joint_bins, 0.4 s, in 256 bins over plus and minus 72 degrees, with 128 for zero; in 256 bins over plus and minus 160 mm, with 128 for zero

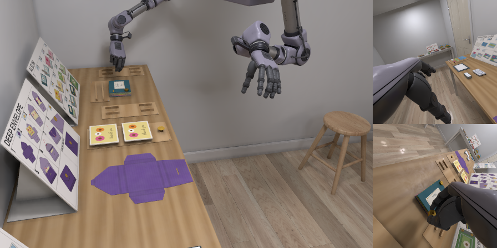R joints -23 58 94 86 -54 -93, 317 -512 82, 18 -20 -96, 23 96 -16, 12, tips 16 31 125, 21 59 125, 5 57 125, -12 42 56, -27 39 52. L joints -27 6 138 -43 -74 78, 329 401 300, 45 18 -87, -30 -89 -34, 96, tips 15 12 123, 26 -105 124, 5 -106 125, -16 -106 122, -40 -102 103. Torso joints 683. Base. Camera 1123 1031 752, -55 -66 -50, -78 63 3

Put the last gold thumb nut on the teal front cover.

155 101 131 97 88 110 0 128 128 128 128 128 128 128 128 128 128 129 128 128 129 127 128 128 128 128 128 128 255 128 128 128 128 128 128 128 128 128 128 128 128 128 128 128 128 128 128 128
